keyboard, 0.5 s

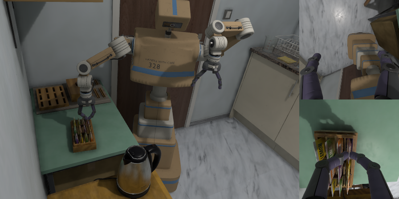R -263 850 1076, 2 100 1, 95 -2 32, 0, tips 0 -8 145, 0 7 146. L 367 599 1115, 0 100 0, -100 0 0, 126, tips 0 75 146, 0 -74 147. Base. Camera 937, 6 54 84, 99 -10 0

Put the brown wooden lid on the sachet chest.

R> r29 z7 thumb 0 -4 0 index 0 6 1
